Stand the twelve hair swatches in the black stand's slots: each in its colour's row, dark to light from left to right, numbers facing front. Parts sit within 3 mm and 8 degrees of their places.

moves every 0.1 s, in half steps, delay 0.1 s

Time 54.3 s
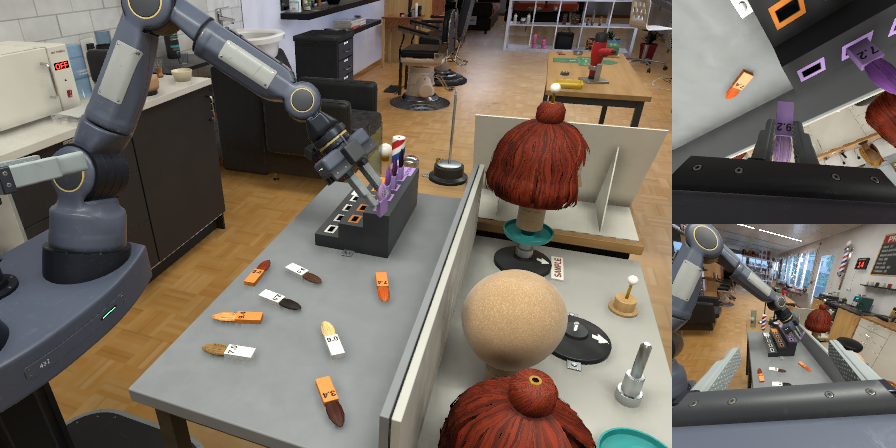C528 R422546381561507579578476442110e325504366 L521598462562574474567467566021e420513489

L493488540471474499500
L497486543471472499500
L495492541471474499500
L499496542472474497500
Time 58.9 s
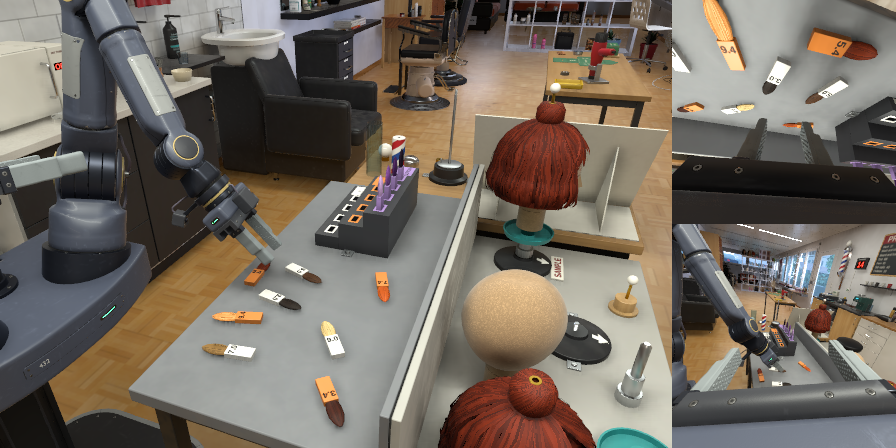C528 R422546381561507579578476442110e325504366 L470613435563577489516501599042e400503473

L446536434500492506500
L452538440502492507500
L464538455502494507500
L478540472501494509500
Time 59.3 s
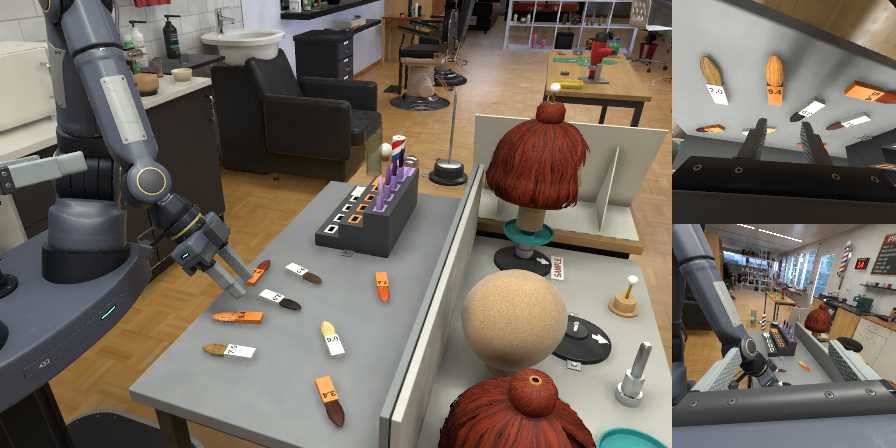C528 R422546380561507579578476442110e325504366 L459621422560580494510500599042e401505456

L490530484
L497514495499498504500
hold
L499498502500500500500
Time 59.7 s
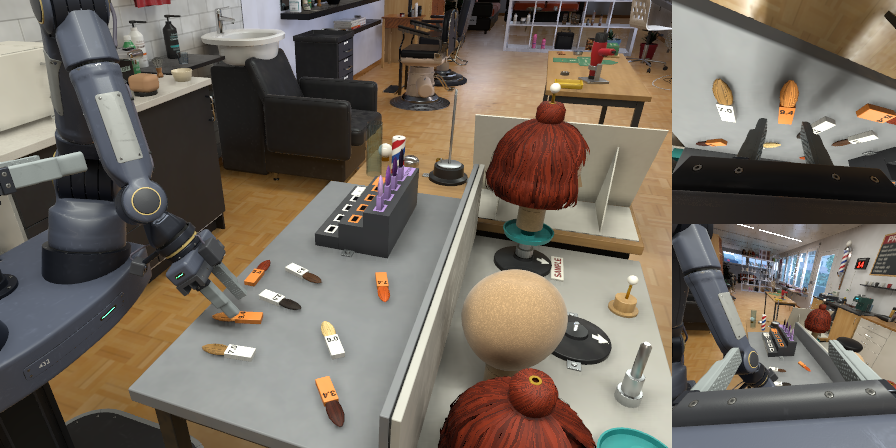C528 R422546380561507579578476442110e325504366 L458627418557582496508500600042e403508447

L499498502
L501506503
L505524504
L507534504
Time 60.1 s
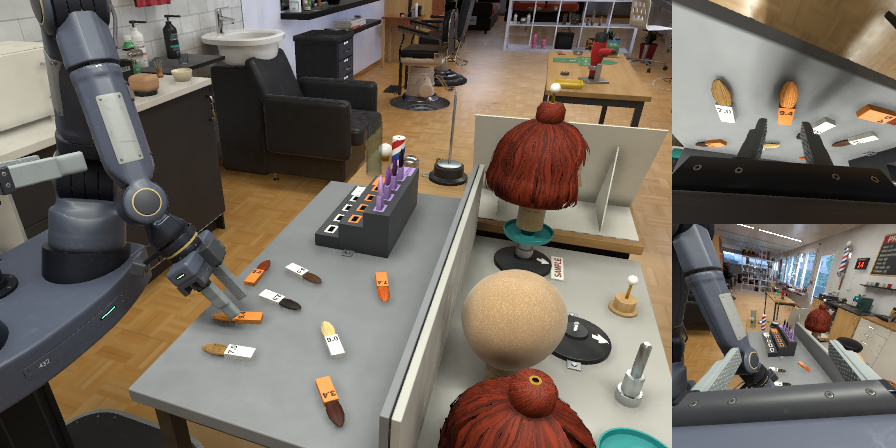C528 R422546381561507579578476442110e325504366 L458628419557582496508500600042e403508446

L504528501
L502514501
L499506502
L499500502
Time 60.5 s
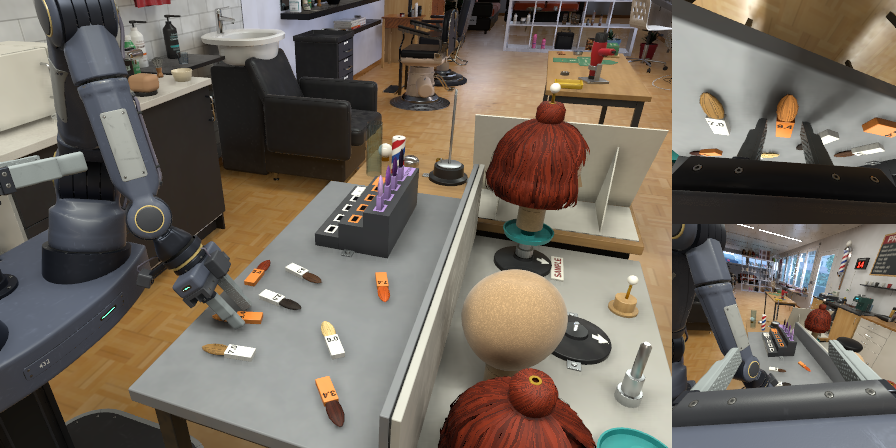C528 R422546380561507579578476442110e325504366 L459633419557582496508500600042e407511441

hold
L499498502500500500460
L499498502500500500460
L497498501500500500460
L497498501500500500460
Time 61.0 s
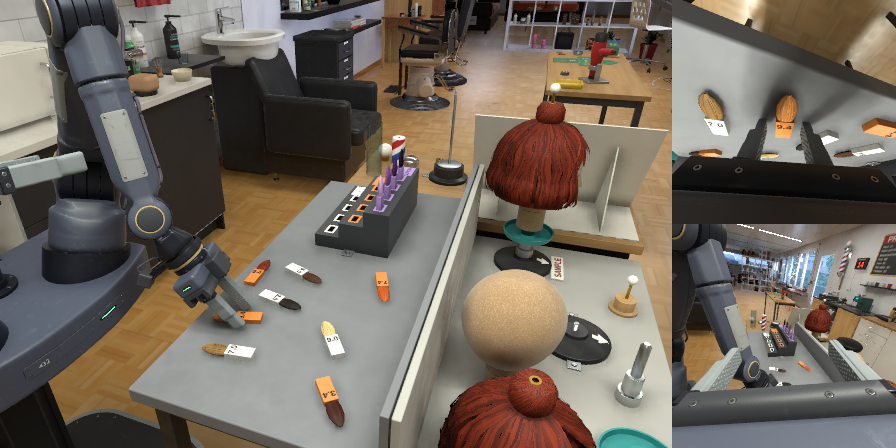C528 R422546380561507579578476442110e325504366 L459633419557582496508500600041e408511441

hold
hold
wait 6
L501500504
hold
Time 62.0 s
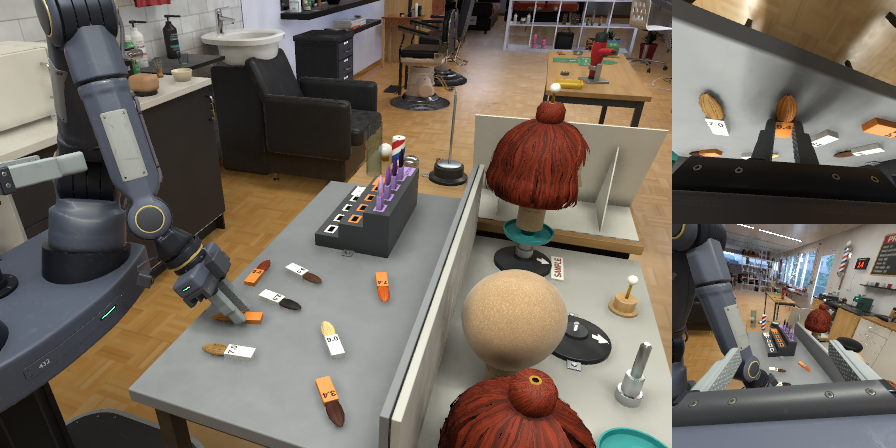C528 R422546380561507579578476442110e325504366 L459633419557582496508500600021e408511441

hold
hold
L501484504494494500500
L504468508485486501500
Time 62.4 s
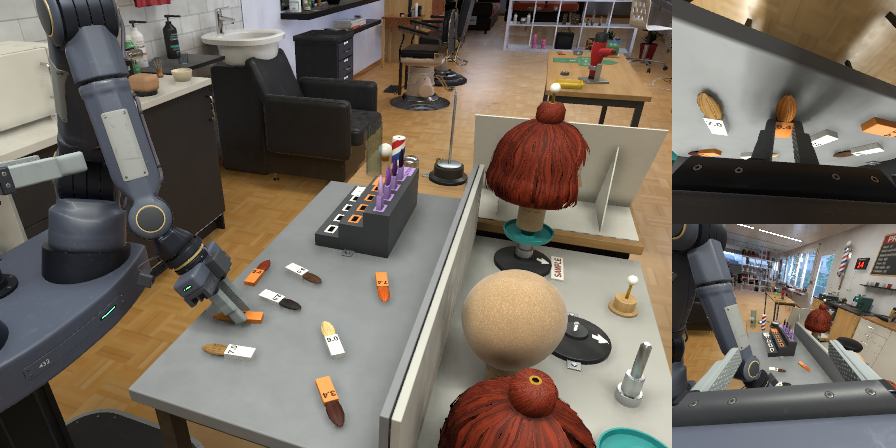C528 R422546380561507579578476442110e325504366 L459633419557582496508500600021e408511441

L508462513477480505500
L510466520475474507500
L515472526475472507500
L517474526473472506500
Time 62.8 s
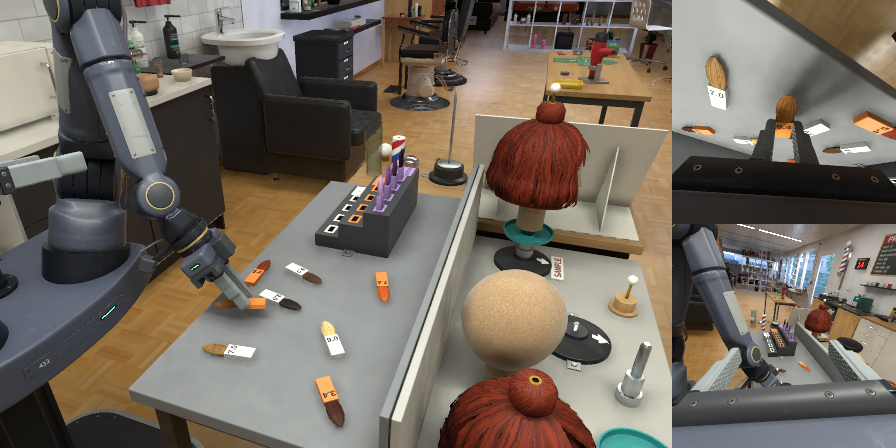C528 R422546381561507579578476442110e325504366 L461626422555583492494514599021e406507452

L518476529473472506500
L520478530473474504500
L520480530473474504500
L519480531475474507500
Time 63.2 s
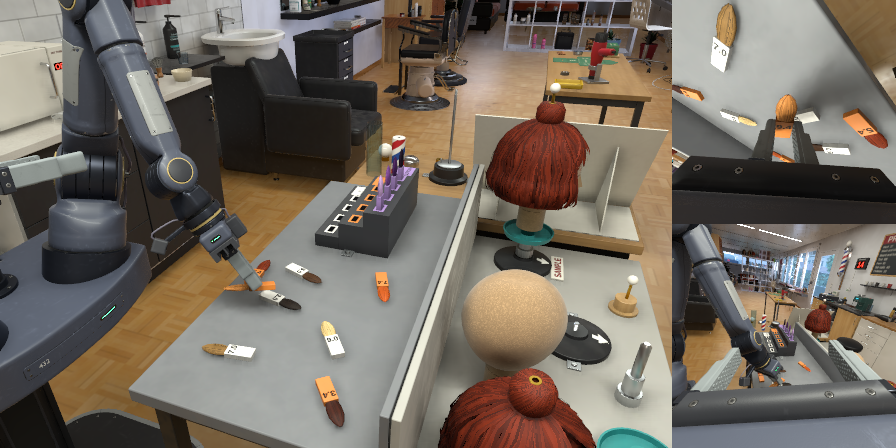C528 R422546381561507579578476442110e325504366 L465621427554583486473532591021e406505464

L519480531473472506500
L522482530473472506500
L519484531475474507500
L521482532473472506500
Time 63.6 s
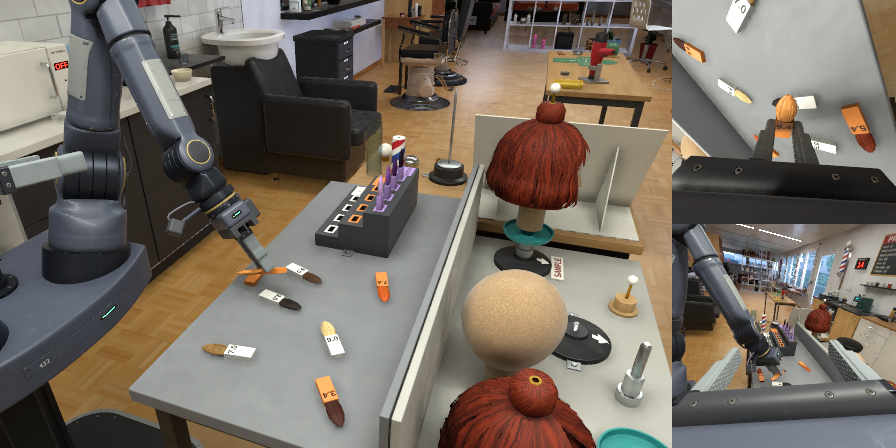C528 R422546381561507579578476442110e325504366 L470618434553582481455547576021e405505473

L521484532473472504500
L521484532473472504500
L521484532473474506500
L521484532473474506500
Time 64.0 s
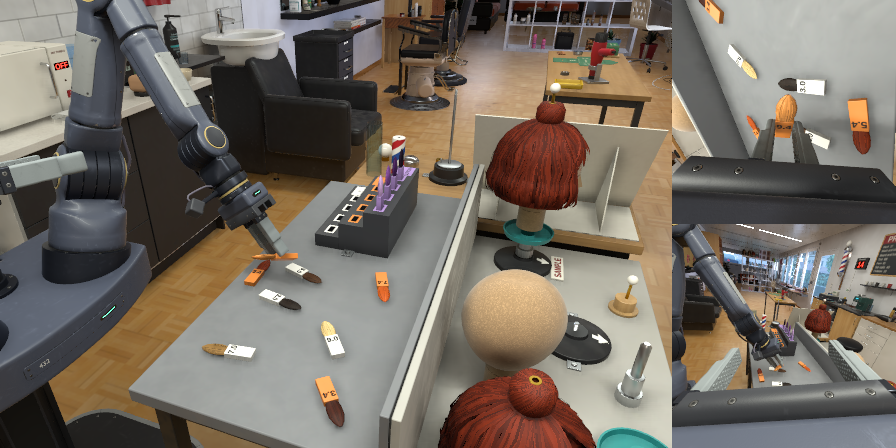C528 R422546381561507579578476442110e325504366 L474615441554580476439558554021e403505481

L521486532475474507500
L521486532475472505500e495504528
L521486532473472506500e496506530
L521486532473472506500
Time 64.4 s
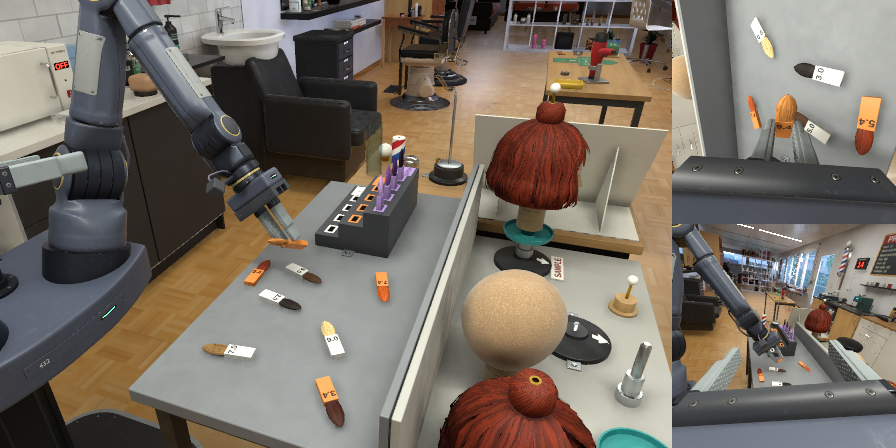C528 R422546381561507579578476442110e325504366 L479612447556578471428563529021e402505486

L522486530473474504500
L521488532473474504500
L523488533473472506500
L523486533473472506500
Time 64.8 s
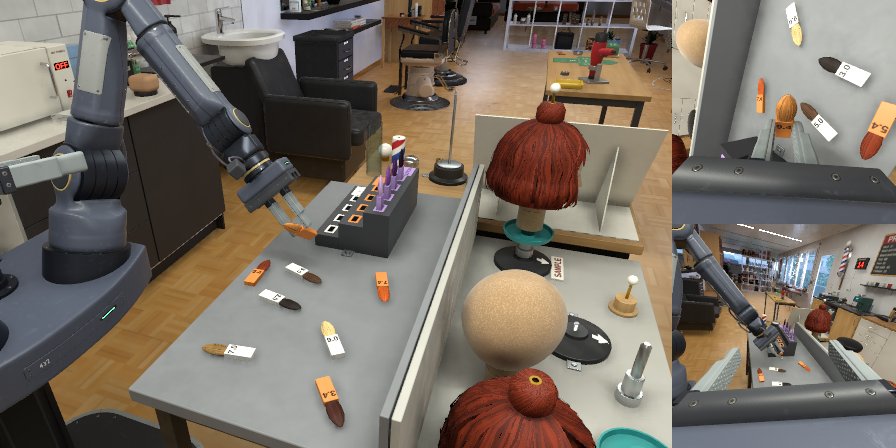C528 R422546381561507579578476442110e325504366 L484609454559574467422563501021e402506490

L521488532475474507500
L521488532475474505500
L523488533473472504500
L521490532473472506500
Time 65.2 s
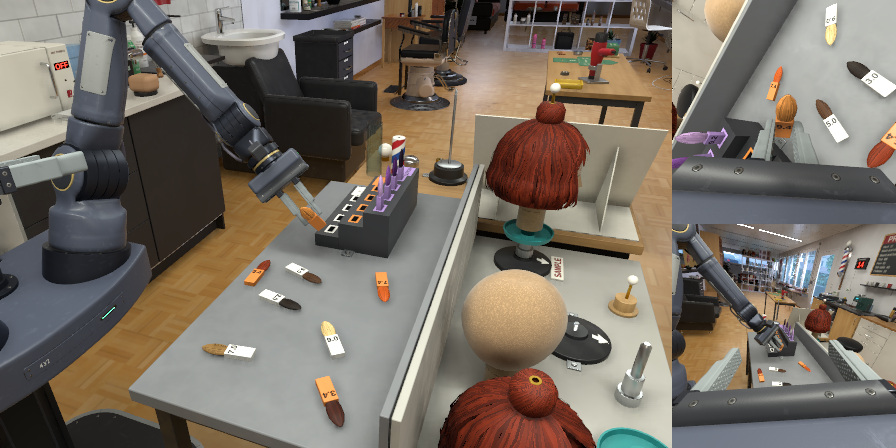C528 R422546381561507579578476442110e325504366 L489607461562570465422556473021e402507491

L523490533473472506500
L523490533475474507500
L523490533473474506500
L523492533473472504500
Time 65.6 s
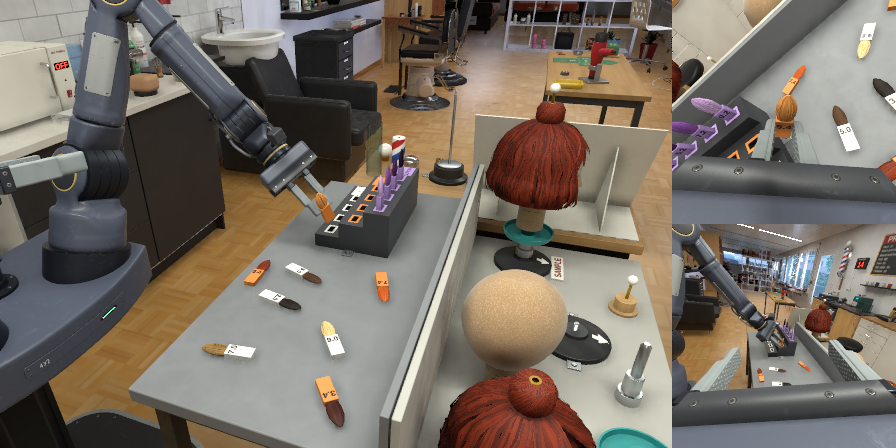C528 R422546381561507579578476442110e325504366 L494605468566566465428545448021e404507491

L524492531473472504500
L524492531473472506500
L524496531475474507500
L526496531475474505500e522506490
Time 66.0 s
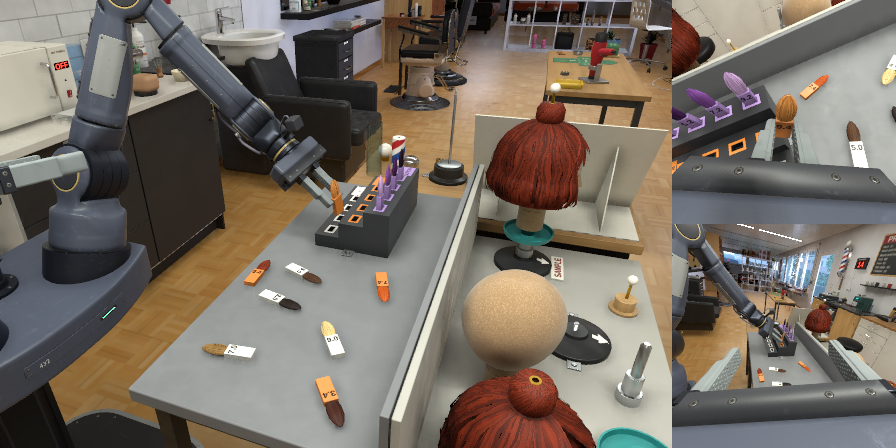C528 R422546381561507579578476442110e325504366 L500604474571562466439529426021e407508491

L526502531473472504500
L525506527473472506500
L523516520475474507500
L520520511478476503500
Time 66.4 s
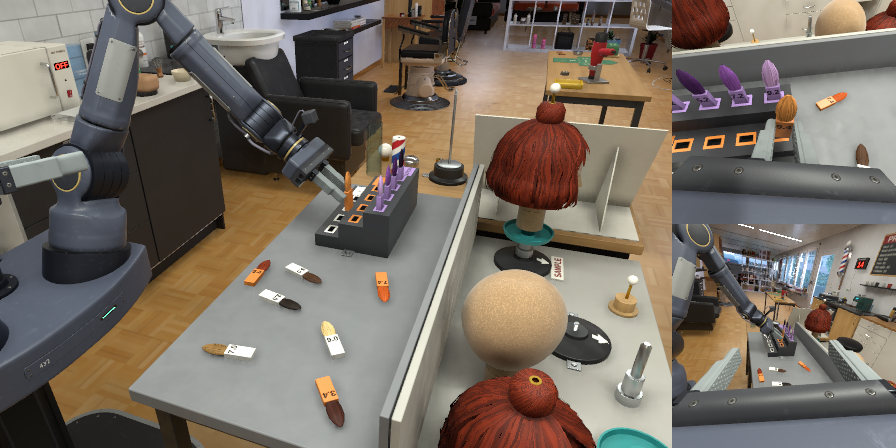C528 R422546381561507579578476442110e325504366 L506605481575559469455511412021e413510489

L511516506487486502500
hold
hold
L496498499500500500500
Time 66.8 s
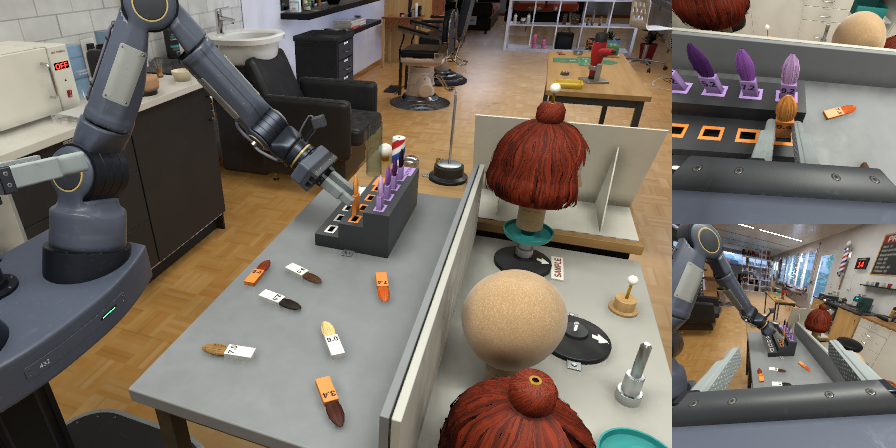C528 R422546381561507579578476442110e325504366 L509608482577557471464500407021e418512488

hold
L496504499
L496512499
L496520499
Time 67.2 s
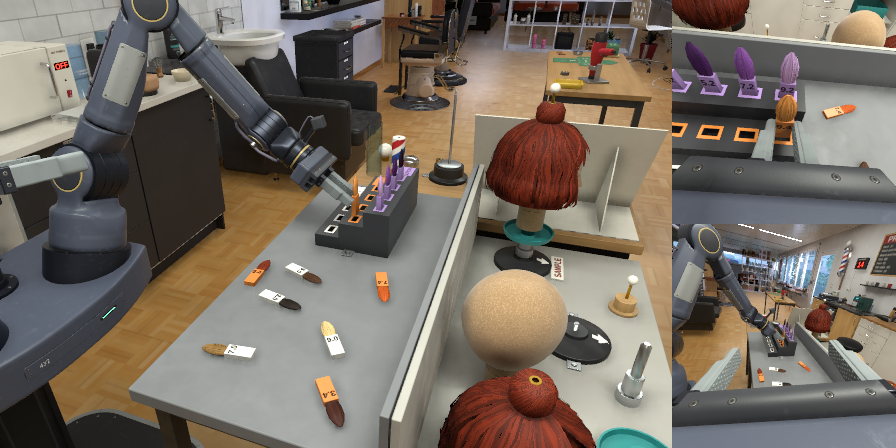C528 R422546381561507579578476442110e325504366 L508609482576558471465500406021e418512488

L497522501
L497522501
L498520499
L498512499
